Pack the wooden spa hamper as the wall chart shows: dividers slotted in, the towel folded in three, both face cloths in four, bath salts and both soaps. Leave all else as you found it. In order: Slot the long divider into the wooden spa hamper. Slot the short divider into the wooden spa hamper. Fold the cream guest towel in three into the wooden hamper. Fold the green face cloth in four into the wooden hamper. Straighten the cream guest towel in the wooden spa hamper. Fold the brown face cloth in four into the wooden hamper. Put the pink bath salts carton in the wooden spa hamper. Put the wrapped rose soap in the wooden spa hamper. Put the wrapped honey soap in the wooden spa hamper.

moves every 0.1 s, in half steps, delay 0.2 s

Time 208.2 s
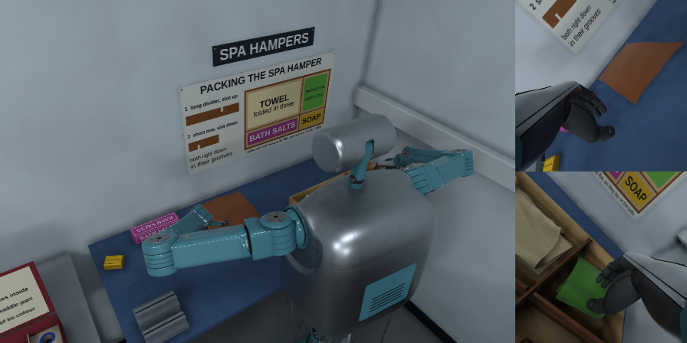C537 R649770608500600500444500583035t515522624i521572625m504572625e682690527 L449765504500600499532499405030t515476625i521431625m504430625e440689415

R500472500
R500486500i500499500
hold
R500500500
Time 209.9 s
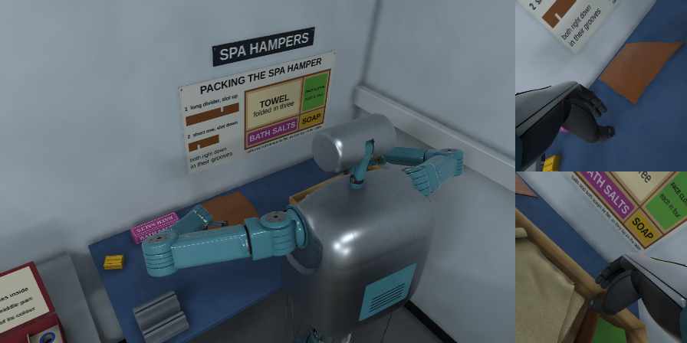C537 R605767605492599511442487580032t515524624i521570625m504570625e674697535 L449765504500600499532499405030t515476625i521431625m504430625e440689415

R470546496
R484544498
R494542499
R498540500
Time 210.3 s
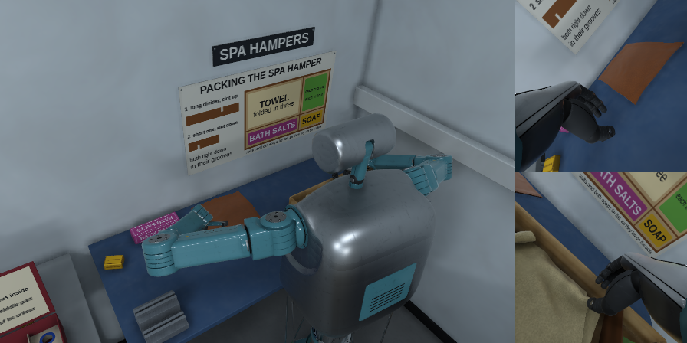C537 R598776605491599512442485580032t515524624i521570625m504570625e668704537 L449765504500600499532499405030t515476625i521431625m504430625e440689415

R500536500
R503538496
R503542496t500503500i500498500m500501502
R500538498t500505500i500496500m500499502
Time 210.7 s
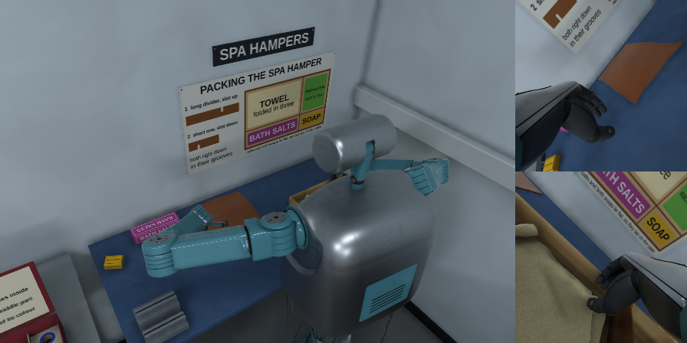C537 R598780605490598515442482580030t515523624i521570625m504567623e667708537 L449765503500600500532500405030t515476625i521431625m504430625e440689415

Ri500496500m500497501
Rt500504500i500496500m500495500
Rt500504500i500496500m500495500
Rt499504500i500496500m500495500
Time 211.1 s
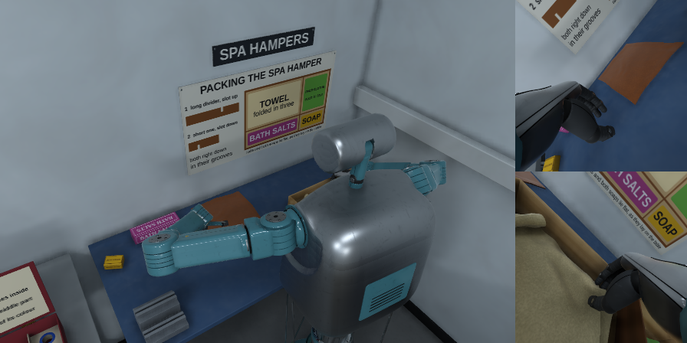C537 R598785605491599512442485580022t516528624i521566625m504564625e666709537 L449765504500600499532499405030t515476625i521431625m504430625e440689415

Rt499504500i500496500m500495500
Rt500504500i500495500m500495500
Rt500504500i500495500m500495500
Rt500504500i500495500m500495500
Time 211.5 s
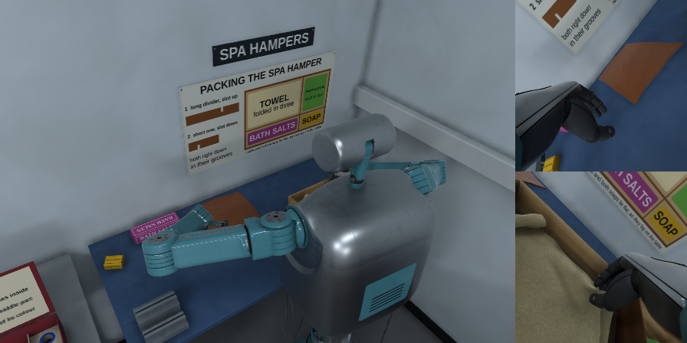C537 R598785605491599512442485580011t515533624i521561625m504558625e666709537 L449765504500600499532499405030t515476625i521431625m504430625e440689415

Rt500504500i500495500m500494500
Rt500505500i500495500m500494500
Rt500506500i500494500m500493500
Ri500493499m500494499
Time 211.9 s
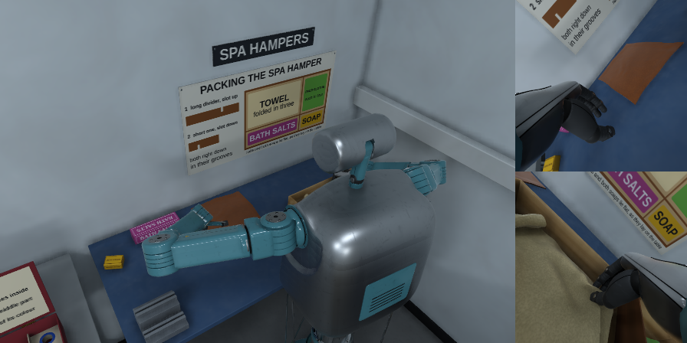C537 R598785605491599512442485580004t515535625i521556626m504553627e666709537 L449765504500600499532499405030t515476625i521431625m504430625e440689415

Rt500503499i500491498
Rt501510497i500493498m501495497
Rt501515496i499492497m501493497
Rt501519494i499490496m501493496
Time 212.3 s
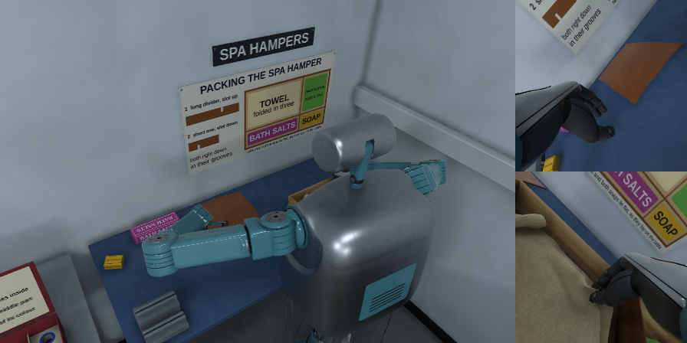C537 R598785605491599512442485580003t515534626i522552626m504550627e666709537 L449765504500600499532499405030t515476625i521431625m504430625e440689415

hold
R504498503
R507494505
R513492508
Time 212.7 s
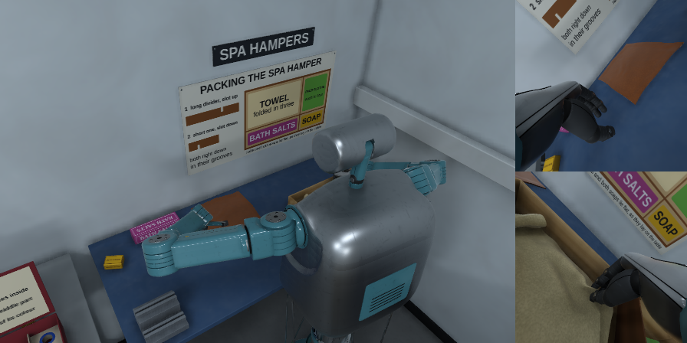C537 R598785605491599512442485580002t515535626i522552626m504551627e666709537 L449765504500600499532499405030t515476625i521431625m504430625e440689415

R519492511
R522494513
R524498516
R524500517
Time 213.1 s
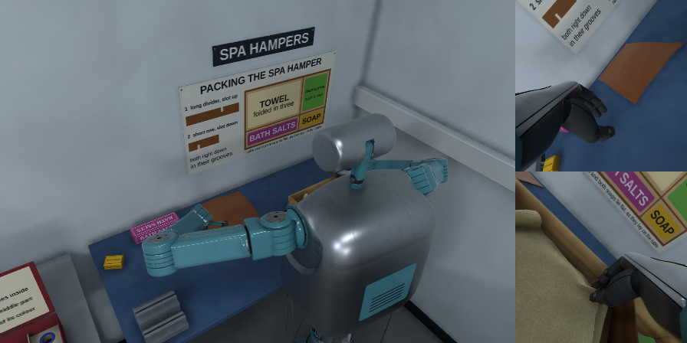C537 R602783607491599512442485580002t515535626i522552626m504551627e667707537 L449765504500600499532499405030t515476625i521431625m504430625e440689415

R524502517
R520504515
R517506510
R507506505
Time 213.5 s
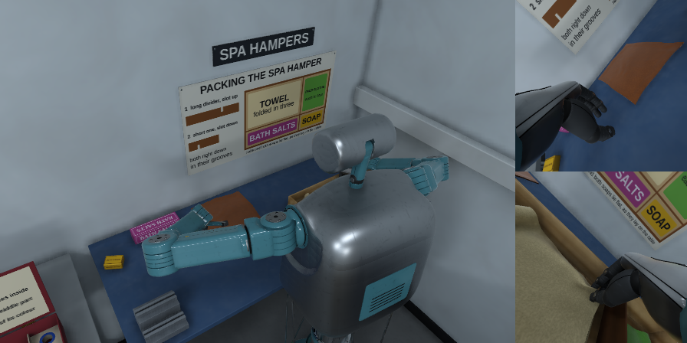C537 R607784610491599512442485580002t515535626i522552626m504551627e667705538 L449765504500600499532499405030t515476625i521431625m504430625e440689415

R502508502t501517495
Rt501511496i498497498m500499497
Rt500499498i499508500m499511500
Rt500490499i499514500m500516499
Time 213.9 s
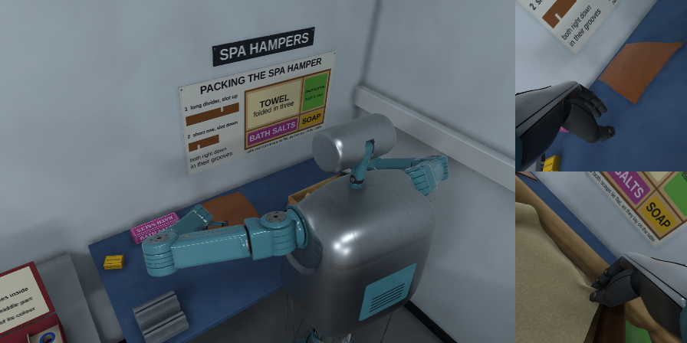C537 R608785611491599512442485580002t515535626i522553626m504551627e666705538 L449765504500600499532499405030t515476625i521431625m504430625e440689415

Rt500488499i500516500m500515499
Rt500490500i500511499m500510499
Rt500496500i500504499m500504500
Rm500501500
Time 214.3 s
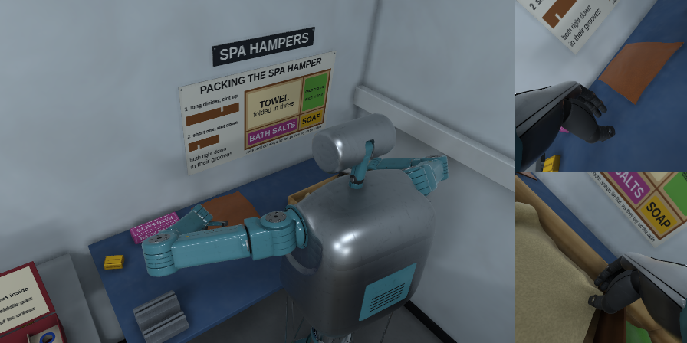C537 R608785611491599512442485580029t515525624i521569626m504568625e666705538 L449765504500600499532499405030t515476625i521431625m504430625e440689415

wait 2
R500498500
Rm500501500
R500496500
R500486498
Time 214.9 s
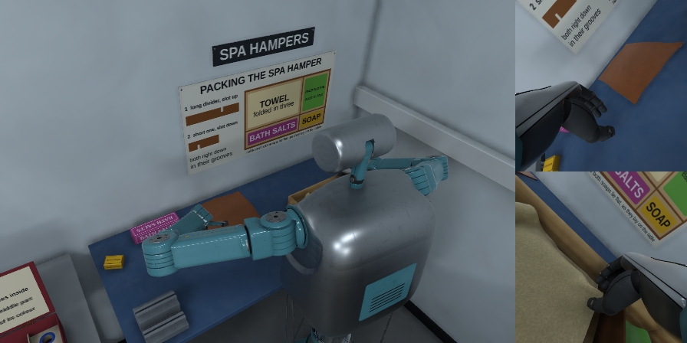C537 R608785611491599512442485580030t515524624i521570625m504569625e667705538 L449765504500600499532499405030t515476625i521431625m504430625e440689415

R500470498
R500450498
R500436498
R500430498
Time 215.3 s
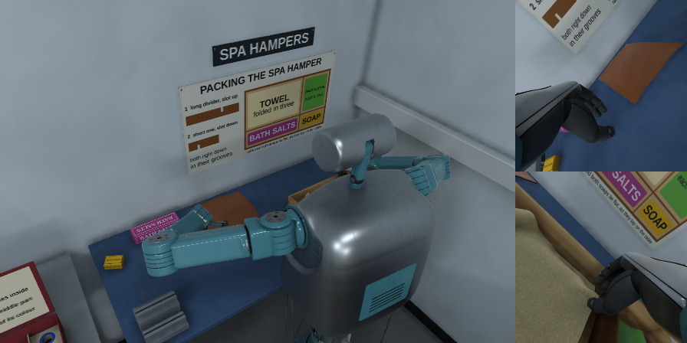C537 R608779611492599512442485580031t515524624i521570625m504570625e669702537 L449765504500600499532499405030t515476625i521431625m504430625e440689415

R500432498
R502448498
R500464498
R500482498
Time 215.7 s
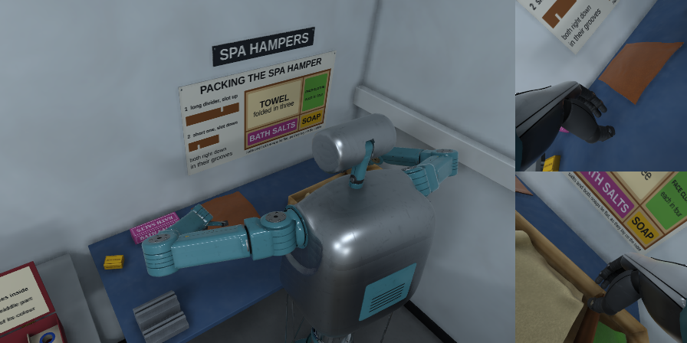C537 R608765610492599512442485580031t515524624i521570625m504570625e673696536 L449765504500600499532499405030t515476625i521431625m504430625e440689415

hold
hold
hold
B501501505
B506503520
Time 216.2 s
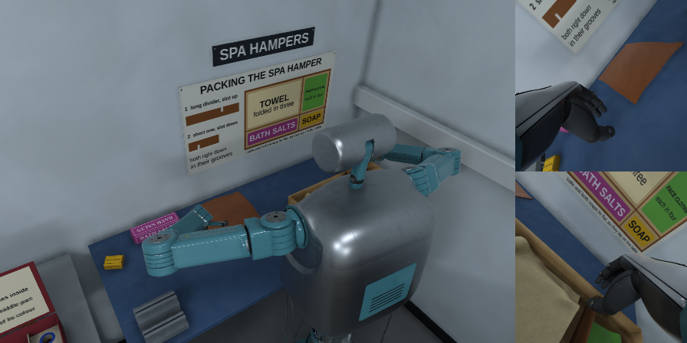C537 R608763610491599512442485580031t515524624i521570625m504570625e674695535 L449765504500600499532499405030t515476625i521431625m504430625e440689415

B511506537
B513508547
B513508545
B510506533
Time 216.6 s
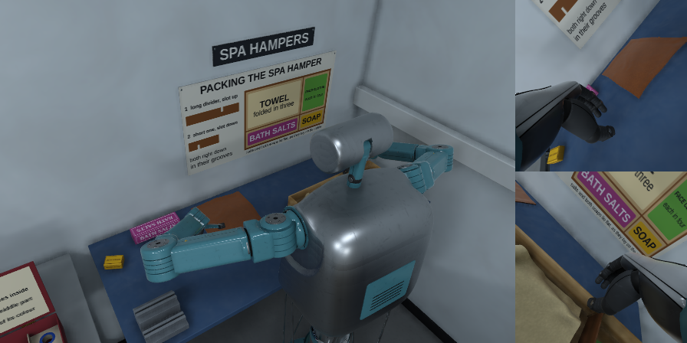C537 R592763614490599511436485575031t515524624i521570625m504570625e660695547 L442765496500600499539499408030t515476625i521431625m504430625e440689405

B504502515
hold
hold
R500500500
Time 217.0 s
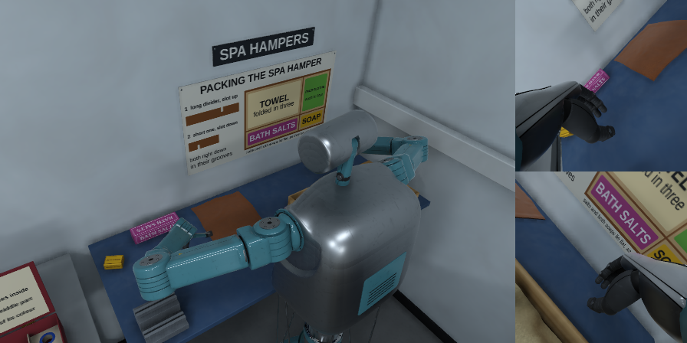C537 R574763618490599510430486570031t515524624i521570625m504570625e651695554 L435765487501600499547499412030t515476625i521431625m504430625e440689398

hold
hold
hold
R489500494t500497500i500503500m500503500
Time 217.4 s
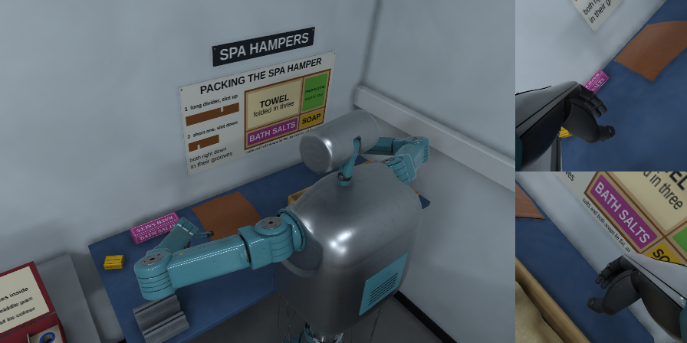C537 R575763617490599510430485570031t515524624i521570625m504570625e652695554 L435765487500600499547499412030t515476625i521431625m504430625e440689398

R473502488500502500500t500496500
R449502477498504498500i500503500m500503500
R428504466496506497500 L500500502t500503500i500497500m500498500
R407504457496506497500 L502504514t500504500i500496500m500496500
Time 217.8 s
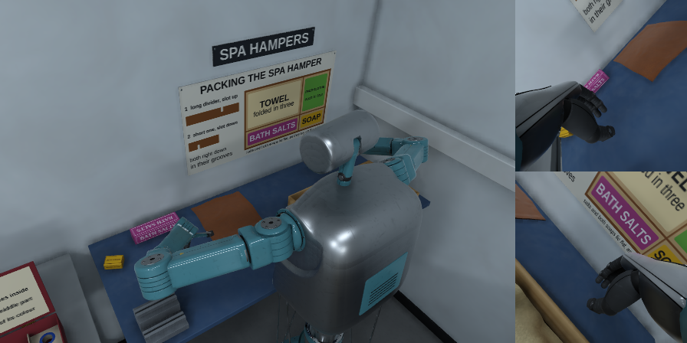C537 R571763616490599510431486570036t515521624i521572625m504572625e649697555 L435765487500600499547499412030t515476625i521431625m504430625e440689398

R394506451496508497500 L506508531
R386506448498508498500 L512516560500498500500
R386506446498508498500e412538520 L516522587
R386506446496508497500 L521528610500498500500
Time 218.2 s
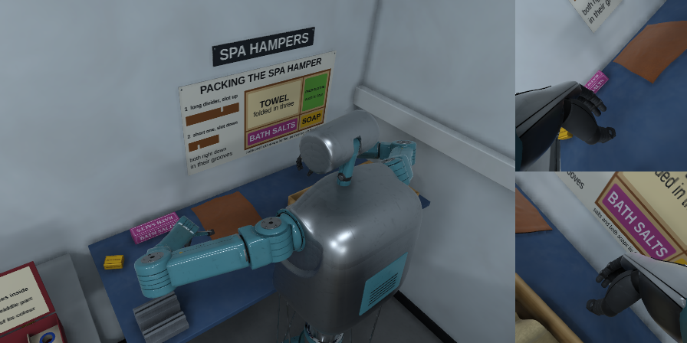C537 R551764606492599508434489574038t515520624i521573625m504573625e636706559 L436766492500600499547499412037t515479625i521427625m504427625e438691405

R386504448496508497500 L521528624
R386506448496508497500 L524530631502498502500
R388506448496508497500 L524532629502496502500e524530631
R392514448496508497500 L524532629
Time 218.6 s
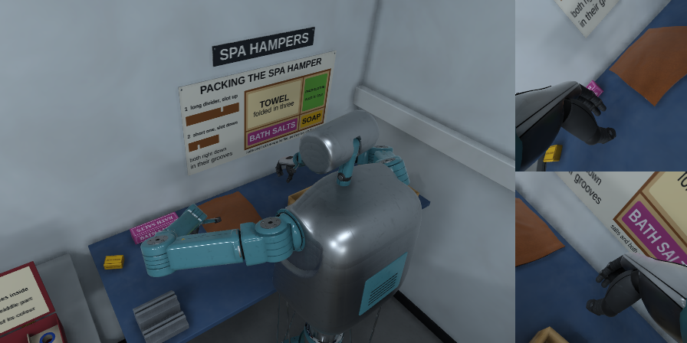C537 R527765595495600506438492578038t515520624i521573625m504573625e614713562 L441772516501600499548499412038t515480625i521427625m504426625e438699431

R396522451496508497500 L523530626502498500500
R403540454496508497500e391516468 L521536610502498500500
R413556457497510495500 L515538591
R432568466496510497500 L510542558502498502500
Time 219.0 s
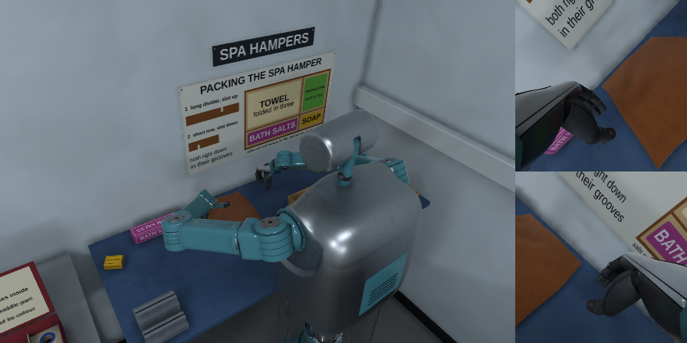C537 R504769585497600502443496582038t515520624i521573625m504573625e590718557 L446779542501600499550499413038t515480625i521427625m504426625e448705456

R451572475498508498500 L506542531
R472564486 L500532512
R487550494500502500500 L499522504
R498534500 L498510500
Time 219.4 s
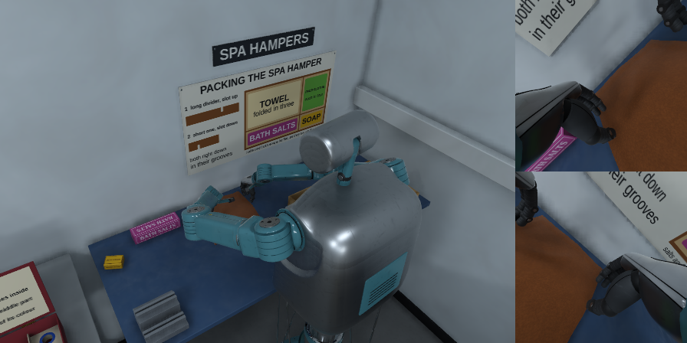C537 R490783578500600500449500586038t515520624i521573625m504573625e574722547 L449788554500600499551499414038t515480625i521427625m504426625e457711466

R500522500
hold
hold
hold
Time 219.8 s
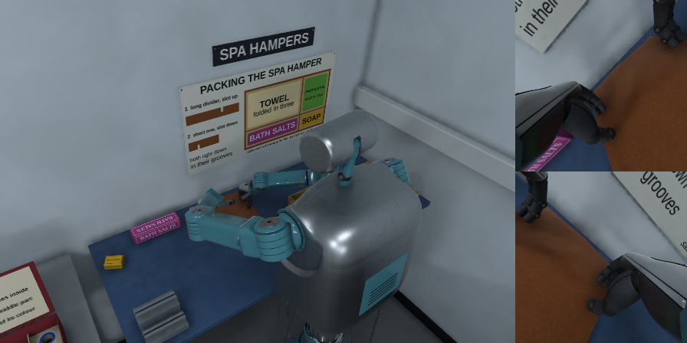C537 R489790578500600500449500586038t515520624i521573625m504573625e572723545 L448790554500600500551500414038t515480625i521427625m504426625e458711466

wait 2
R500502500 L500502500
R500508500 L500508500
R500514500 L500514498
R500516500 L500514498
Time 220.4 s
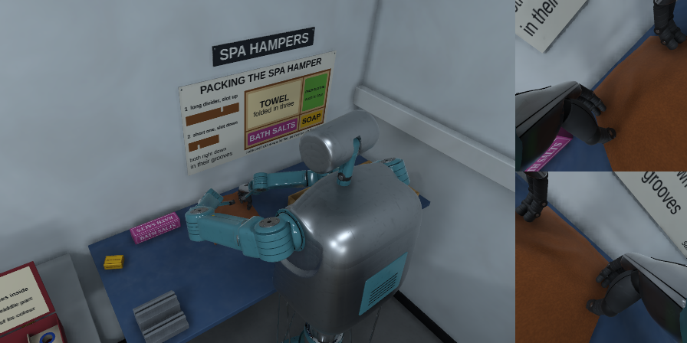C537 R489790578500600500449500586038t515520624i521573625m504573625e572724545 L448790554500600500551500414038t515480625i521427625m504426625e458712466

R500512500t500504500i500498500m500497500 L500510500t500496500i500502500m500502500
R502510498t500506500i500496500m500495500 Lt500494500i500504500m500504500
Ri500496500 L500506500i500504500
R502508500i500496500m500496500 Li500504500m500504500
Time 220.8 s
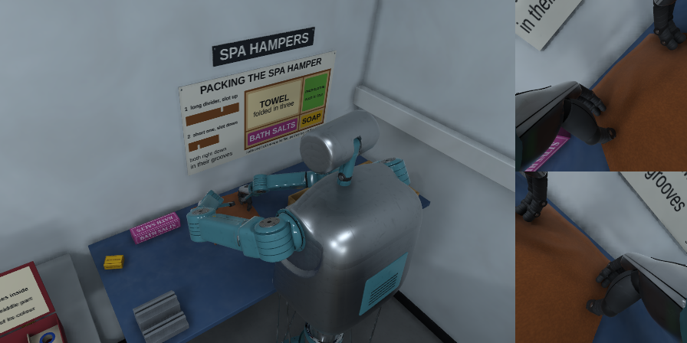C537 R489792578500600501449499586036t515521624i521572625m504572625e572724544 L448792554500600500551500414036t515479625i521428625m504427625e459712466

Rt501506499m500499500 Lt501496499i500502500m500500501
Rt501512497i500494498m500497499 Lt501490498i500505499m500502500
Rt502516496i499491498m500495499 Lt502484496i500509498m500504499
Rt501512497 Lt501486496i500509498
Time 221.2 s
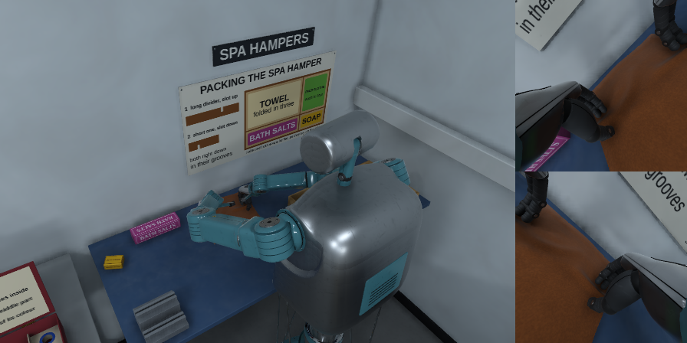C537 R489792578500600500449499586026t515527624i521568625m504568625e572724544 L448792554500600500551500414027t515473624i521431625m504431625e459712466

Ri500495499 Lt501491497i500507498m500504499
Rt500505499i500495499m500497500 Lt500494499m500503500
R500508498t500505499 L498506498
Rt500505499i500496500m500497500 Li500505499m500502500
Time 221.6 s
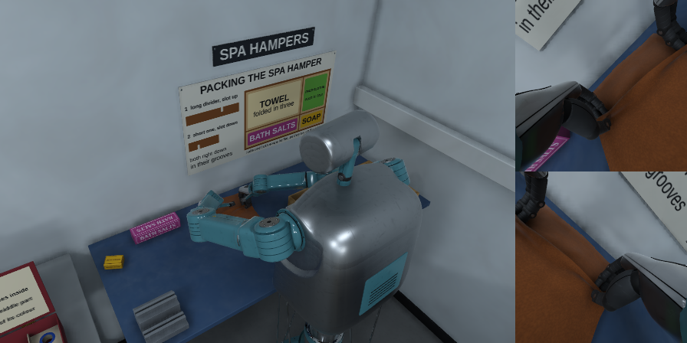C537 R489792578500600501449499586008t516539621i521561623m504563624e572724544 L448792554500600500551500414009t517461621i521438624m504436624e459713466

Rt500506498i500495499m500497499 Lt500495499i500506499m500502500
Rm500496499 Lm500502500
R502508500t501506498i500494498 Lt500495499i499506499m500502500
Lt500494498i499507498m500502500
Lm500503500
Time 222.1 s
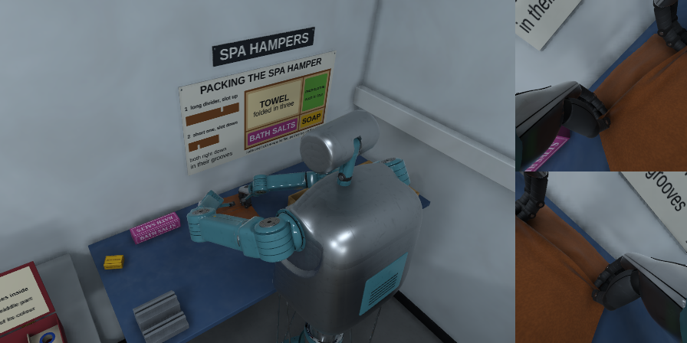C537 R489792578500600501449499586004t516540621i521559624m504559623e572724544 L448792554500600500551501414004t517458622i521440624m504439624e459713466

Rt501507498 Lt500494498i500507498
hold
Rm500498500 Lt500493498
Li500508498m500502499
hold
Rt501507498i499494499m500498500 Lm500503499
Lt500492497
Ri500493498m500497499 L500506498
R502498500t501508497 L500498498
R502484498i500493497 L500484498
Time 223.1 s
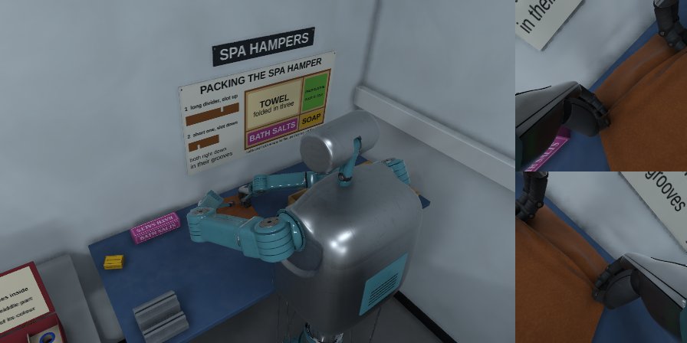C537 R489792578500600501449499586003t516540622i521559624m504558624e572724544 L448792554500600500551501414003t517458622i521441625m504441624e459713466

R502462500i499493498 L498462500
R500440502 L498440502i499508497
R500426500 L500428500
R500422502t501508498 L500422500
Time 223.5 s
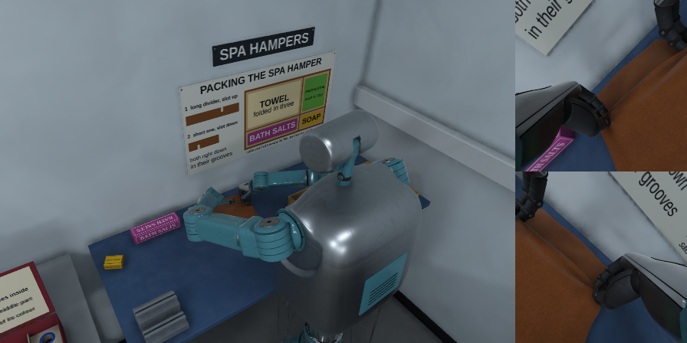C537 R489784578500600500449500586002t515541622i521558624m504557623e574722547 L448784554499600500551500414003t517459622i521441625m504441624e455709464

R500420500m501498500 L500418500e475454490
R502418500i500493497e507466525 L500418498e477452491
R508430489t501509497i500492497m500496499 L506432489e478462485
R518452474i500491497 L516450474e477474475
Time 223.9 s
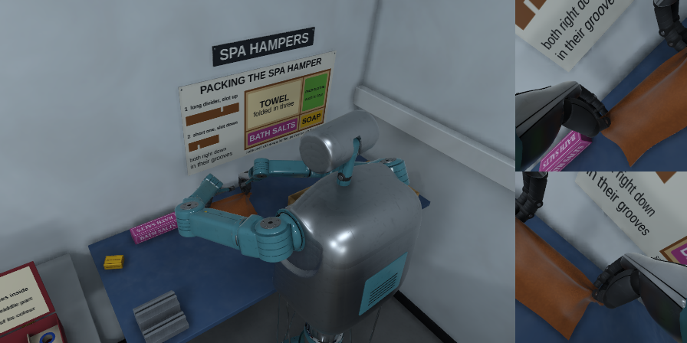C537 R489767578500600500449500586001t515541622i521558625m504557624e576717552 L448767553499600500551501414003t517458622i521441625m504441624e450700462

R529484450t501509497 L529482450e475490460
R542510431 L542510431
R547530424498500500500 L547532424
R545538426 L545538426
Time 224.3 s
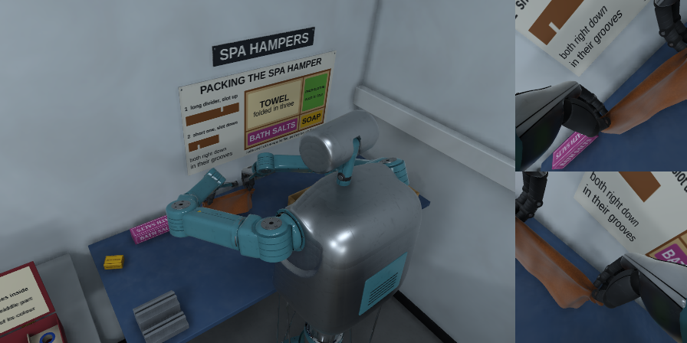C537 R495762568500600500449500586001t515541623i522558625m504557624e581718554 L454762544499600500551501414003t517458622i521441625m504441624e445697454

R542544429e528532488 L542546429
R540548433e526530488 L542550433498500498500
R537550439t501510496 L539550439
R534550442 L534548442e500524472
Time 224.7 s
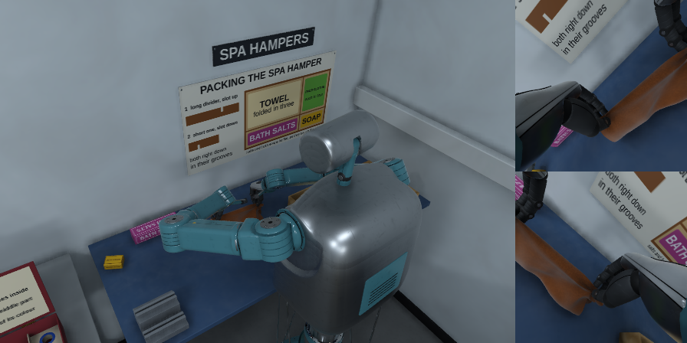C537 R504771552499600500449500586001t515541623i522558625m504557624e588725551 L463771528500600500551500414003t517458622i521441625m504441624e442703444

R532548448 L530548448e503522476
R529548454498500498500 L527548453e505526478
R526546457 L526548457e507528481
R524544461 L524546461
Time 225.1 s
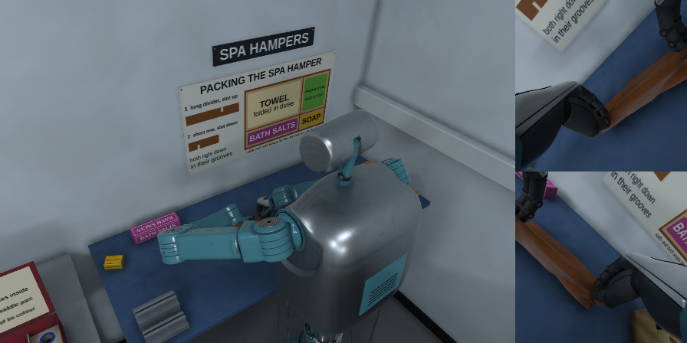C537 R511781541500600500449500586001t516541622i522558625m504557624e592732547 L470781517500600500551500414003t517458622i521441625m504441624e443708438

R518534470 L518534470
R513524480t501509497 L513522480
R506512489t501503499i499496499m501500500 L508510489t500498499i500504499m500499500
Rt500492501i499505500m500507501 L503504496t499509501i500496500m500494501
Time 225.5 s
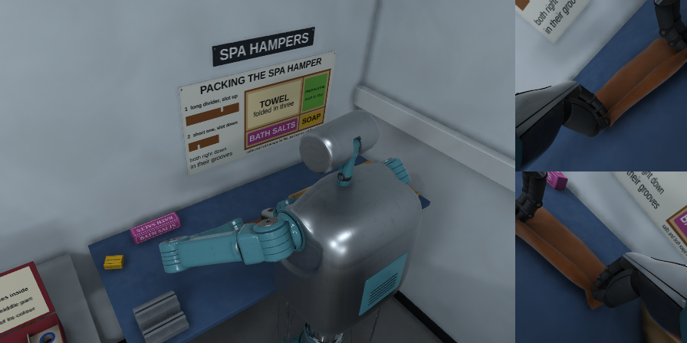C537 R515789534500600499449501586001t516541623i522558625m504557624e595736544 L474789510500600500551500414003t517458622i521441625m504441624e444713435

Rt500484502i500510501m500512501 Lt499516502i500491500m500491501
Rt500483502i500511501m500511501 Lt499516502i500490501m500492501
Rt500489501i500507500
Rt500496500 Lt500504500i500498500
